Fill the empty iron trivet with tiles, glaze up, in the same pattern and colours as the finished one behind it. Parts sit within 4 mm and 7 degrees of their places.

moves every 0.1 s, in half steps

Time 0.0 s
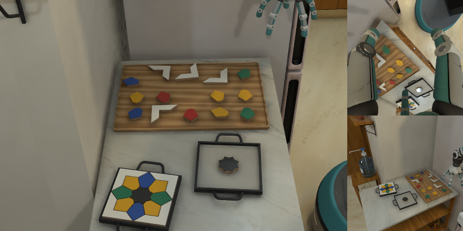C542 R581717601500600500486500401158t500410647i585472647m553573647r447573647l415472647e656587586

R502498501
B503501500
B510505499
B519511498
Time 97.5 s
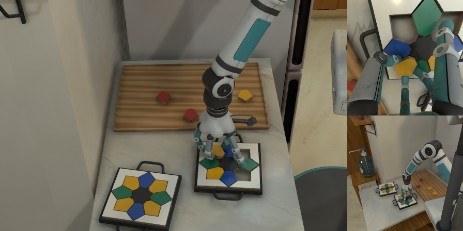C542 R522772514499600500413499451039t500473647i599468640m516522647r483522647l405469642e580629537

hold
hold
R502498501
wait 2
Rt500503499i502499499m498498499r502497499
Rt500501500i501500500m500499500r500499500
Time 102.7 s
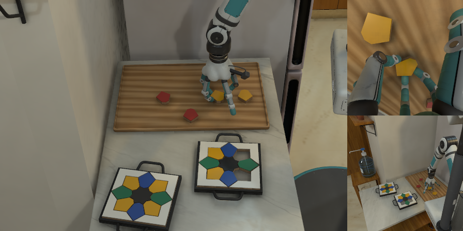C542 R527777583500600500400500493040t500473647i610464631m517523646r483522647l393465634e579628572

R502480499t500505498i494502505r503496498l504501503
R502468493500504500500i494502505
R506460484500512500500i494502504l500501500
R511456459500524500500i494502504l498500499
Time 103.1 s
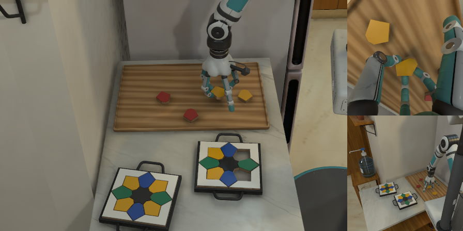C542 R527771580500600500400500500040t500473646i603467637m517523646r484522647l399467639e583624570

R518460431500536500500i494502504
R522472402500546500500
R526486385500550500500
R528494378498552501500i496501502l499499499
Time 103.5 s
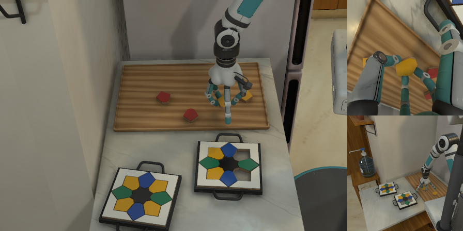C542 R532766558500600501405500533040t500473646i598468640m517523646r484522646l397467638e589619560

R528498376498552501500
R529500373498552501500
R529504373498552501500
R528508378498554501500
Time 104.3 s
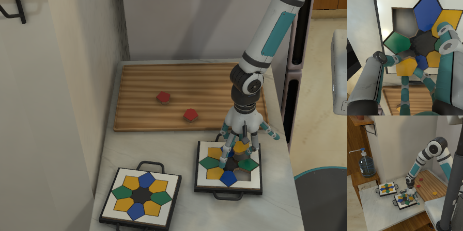C542 R541770513500600501448499586040t500473646i595469641m517523646r484522646l399467639e591621537

R506510484498512501500
R503504497
hold
hold
hold
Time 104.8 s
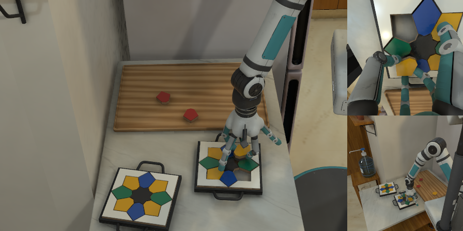C542 R542771512500600500451500587040t500473646i595469641m517523646r484522646l399467639e590622536

R502502501
R502504499
R502504499
R501502502
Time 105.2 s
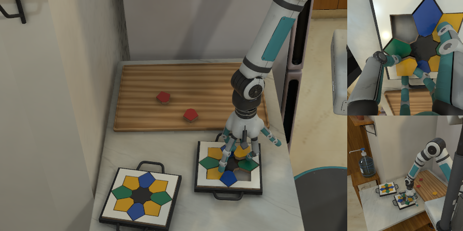C542 R542772512500600500451500587040t500473646i595469641m517523646r484522646l399467639e589622535

R501502502
hold
R502500501
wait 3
Rt500502499m499498499r501498499l499500499
Rt500499500m500499500r500499500l499500500
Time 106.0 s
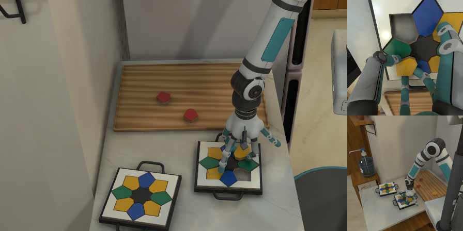C542 R542773512500600500451500587040t500472647i595469641m517523646r483522647l400467640e589623535

Rm500501500r500501500
Rm501501500r499501500
Rt500499500m501502500
Rr499501500
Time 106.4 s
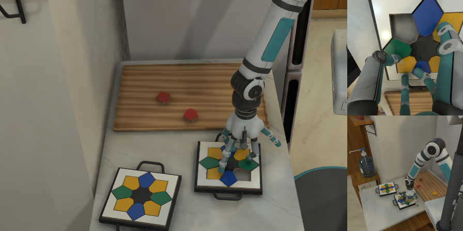C542 R542773512500600500451500587043t500471647i595469641m518524647r483523647l399467639e589623535

Rt500495500i507498496m503504500r497504500l496499497
Ri512496493m502503500l493498494
Ri513496492r498503500l491497493
Ri510497493l492497494
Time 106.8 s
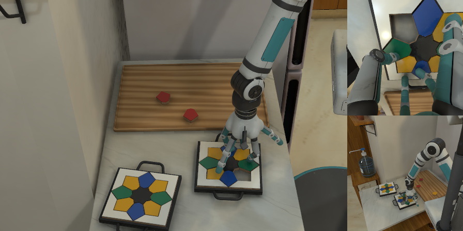C542 R542773512500600500451500587051t500466647i608465634m520527647r480527647l391465633e589623535

R502496501i506498495
R502490501l498499498
R502484506500498500500i503499497l499500499
R504480513498492501500
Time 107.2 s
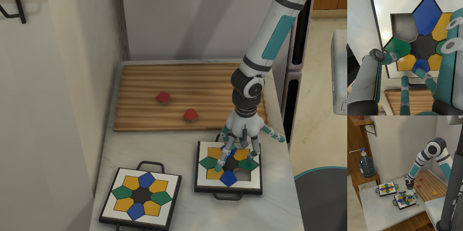C542 R542771512500600500450500586052t500466647i612464630m520527647r480527647l389464631e590622536

R505478534498480501500t500499500m500501500r500501500l498499498
R509476562500464500500l497499497
R510480589500452500500
R514488610500446500500l499500499
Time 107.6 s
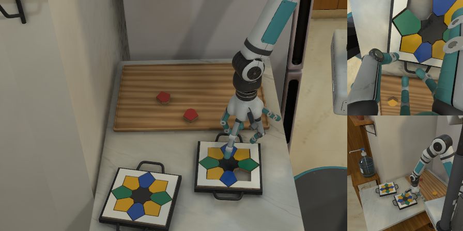C542 R543767527500600499428501569053t500465647i613463629m520528647r480528647l388463630e593618543

R516494622502444499500l499500499
R516498624502442501500
R516500624502442501500l498499498
R517502626502442499500
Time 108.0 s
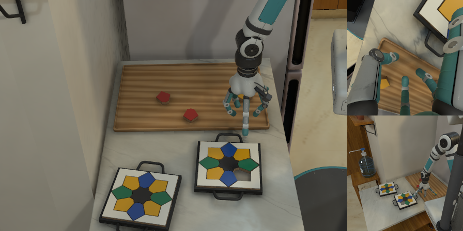C542 R546767553500600499406500534053t500465647i613463629m520528647r480528647l389464631e595615555

R516504624502442499500
R517510620502442499500l499500499
R515516604502446499500
R511518582502454501500
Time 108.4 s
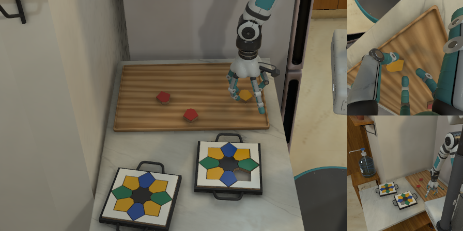C542 R549769576500600499400500494053t500465647i613463629m520528647r480528647l388464630e595616567

R507516556502468501500
R504512530502482499500l498499498
R501508512502492499500
hold
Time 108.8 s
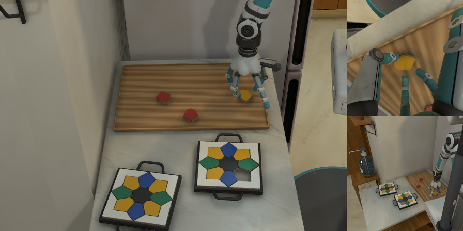C542 R550772582500600500402500481053t500465647i613463629m520528647r480528647l388463630e592617571

Rl499500499
hold
hold
R502506501
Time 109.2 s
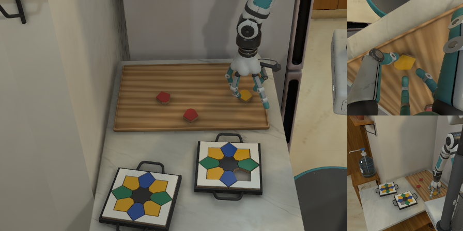C542 R550772582500600500402500482053t500465647i613463629m520528647r480528647l389464631e592617571

R502512501
R502520499l498499498
R502524499
R502518501
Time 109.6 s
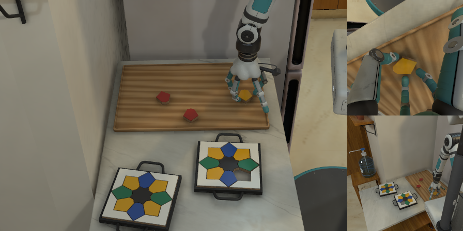C542 R550777582500600500402500482053t500465647i613463629m520528647r480528647l388463630e589620572

R502508501t500502500m499498500r501498500l499500499
R502502501t500505500m497496500r503496500
Rt500505500r503496500
Rt500505500m497496500r503496500
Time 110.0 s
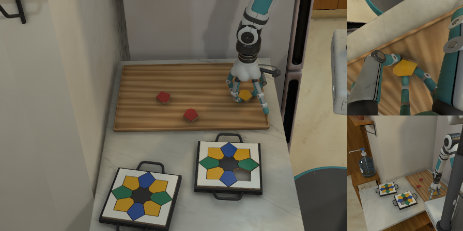C542 R550777582500600500402500482045t500470647i613463629m518525647r482525647l388464631e588621572

Rt500505500m497496500r503496500
Rt500505500m497496500r503496500
Rt500503499i499500501m499498499r502498499l499500499
Rt500504498i495502505m498496498r502496498l502501502
Rt500504497i494502505l504501504
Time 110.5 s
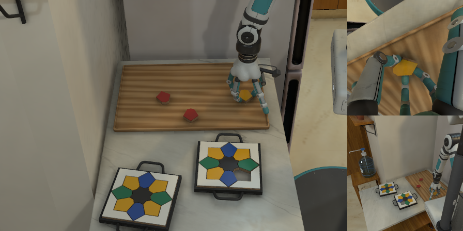C542 R550777582500600500402500482040t500472647i612463630m516523647r484523647l389464631e588621572

R502490499t500507498i494502505m496495498r504495498l505501504
R502480499t500507498i495502504l505501504
R500468494498498501500i494502505l504501503
R501460481498494501500i494502505l504501503
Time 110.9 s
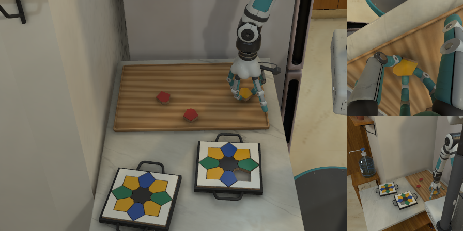C542 R550774581500600500402500481039t500473647i605466636m516523647r484522647l395466636e591618571

R496458455500488500500
R494462427500480500500i499500500l503501502
R490472397500474500500
R489484379500472500500i502499498l503501502
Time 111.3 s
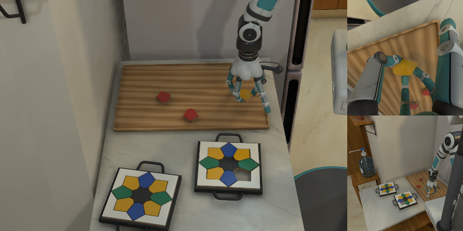C542 R548766567500600500405500468039t500473647i601467639m516523647r484522647l399467639e597614563

R488494368500472500500i498501501l503501502
R487498364498472499500i495502503
R487500364498472499500
R487498364498472501500i496501503l502501501
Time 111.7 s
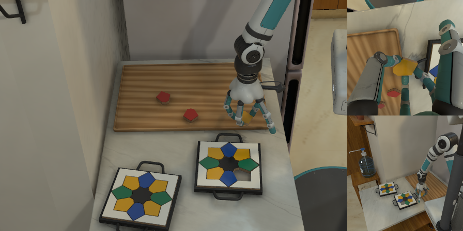C542 R545766538500600501414501449039t500473647i598468640m516523647r484522647l401468640e595615549

R489500364498472501500
R487502364496470501500
R486508369498470501500i500500499l502501501
R486514377498472501500
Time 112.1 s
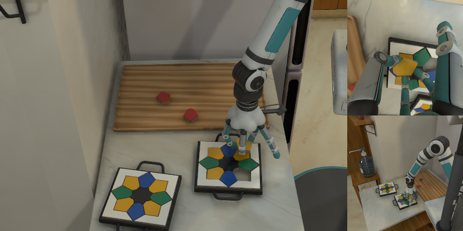C542 R542767509500600501426501432039t500473647i596469642m516523647r484522647l403469641e593620536

R490518399498476499500
R494518427498480499500i499500500
R497514459498488501500
R499510482498494501500
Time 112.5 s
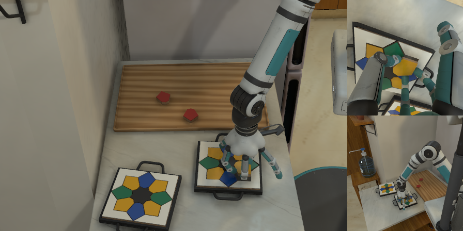C542 R540771493500600501437501422039t500473647i596469641m516523647r484522647l404469642e590625527

R501504496498498501500
hold
hold
hold
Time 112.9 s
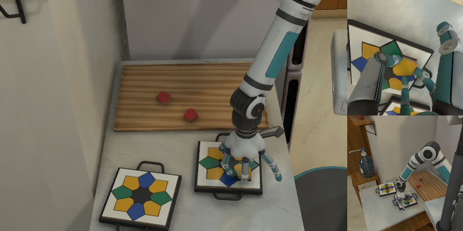C542 R540771492500600500438500422039t500473647i595469641m516523647r484522647l404469642e589626526

R502500501498500501500
hold
R501502504
R501502504
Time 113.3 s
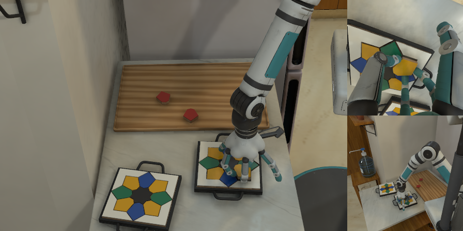C542 R540772492500600499438500422039t500473647i595469641m516523647r484522647l404469642e589626526

R502504501
hold
R502500501
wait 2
Rt500503499m498497499r502498499
Rt500501500m500499500r500499500
Rt500499500m500501500r500501500
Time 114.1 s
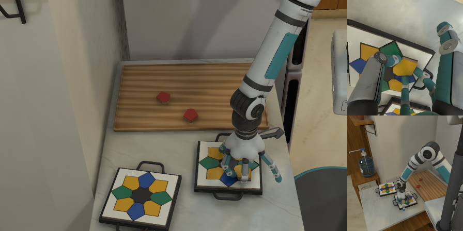C542 R540773492500600499438500422040t500472647i595469641m516523647r484523647l404469642e589627526

Rm501501500r499501500
Rt500499500
Rt500499500m501501500r499501500
Rt500495500i505498497m503504500r497504500l495498497
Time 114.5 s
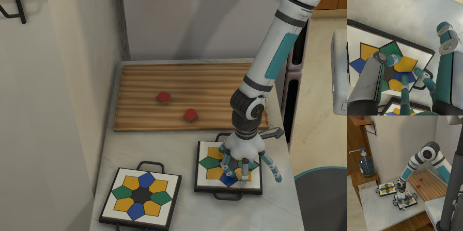C542 R540773492500600499438500422043t500471647i595469641m517524647r483524647l404469642e589627526

Rt500495499i509497494l489496493
Ri511497493m502503499r498503499l488496491
Ri509497494l489497492
Ri507498495
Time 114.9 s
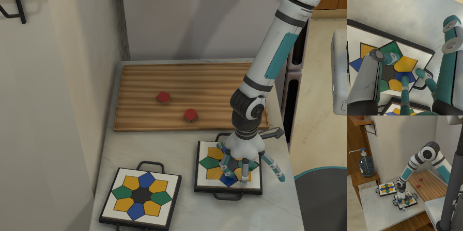C542 R540773492500600499438500422052t500466647i605466635m520527647r480527647l394465635e589627526

Ri506498495l494498495
R502494501i506498495l496498497
R502486501l497499497
R501472504t500496500m502503500r498503500l498499498
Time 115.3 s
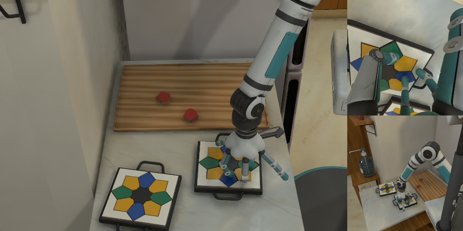C542 R540772492500600499438500422052t500466646i612463629m520528646r480527646l389464631e589626526

R502456508t500493500m504506500r495506500
R502442520t500490500m506508500r494509500
R501432539t500489500m507509500r493510500
R501428564t500488500m507510500r493510500
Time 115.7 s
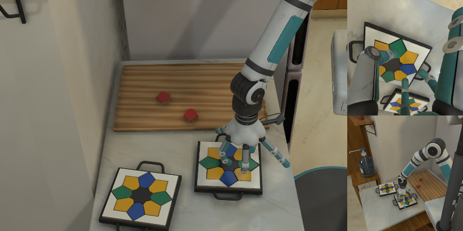C542 R540761496500600499438499422071t500456647i613463629m525535646r475535646l387463629e595620532

R501432591t500488500m507510500r493510500
R500438612t500489500m507510500r493510500
R500446627t500489500m508510500r493510500
R500456635t500489500m508510500r493510500
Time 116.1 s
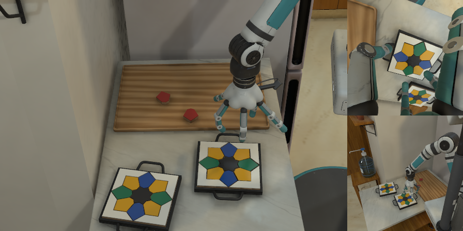C542 R540747518500600499438499422099t500442647i613463629m533546647r467546647l387463629e605611546

R501464637t500488500m508510500r493510500
R501472629t500488500m507510500r493510500
R501480616t500488500m507510500r493510500
R501488593t500488500m507509500r493509500
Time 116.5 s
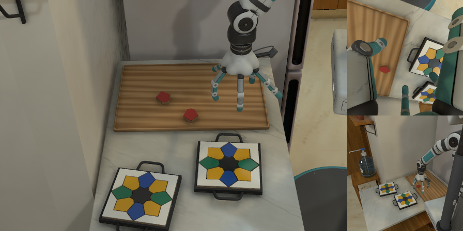C542 R540741545500600498438499422128t500428647i613463629m542558647r458558647l387463629e612608556

R500492566t500490500m507509500r493509500
R501494539t500490500m507509500r493509500
Rt500490500m507509500r493509500
Rm504506500
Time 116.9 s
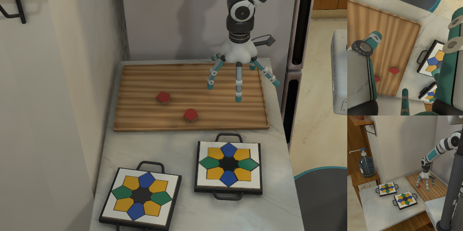C542 R540740554500600499438499422157t500414647i613463629m551570647r449570647l387463629e614608558

Rt500496500
hold
hold
hold
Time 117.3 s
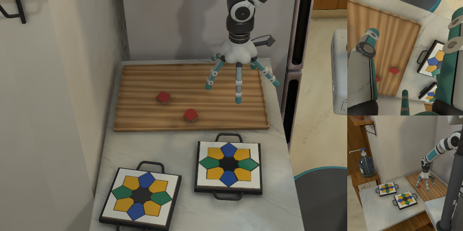C542 R540740554500600499438500422158t500410647i613463629m553573647r447573647l387463629e613608558

hold
hold
hold
hold
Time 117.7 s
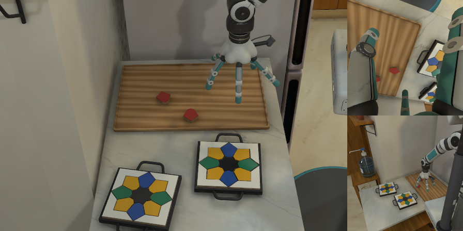C542 R539740554500600499438500422158t500410647i613463629m553573647r447573647l387463629e613608558

done
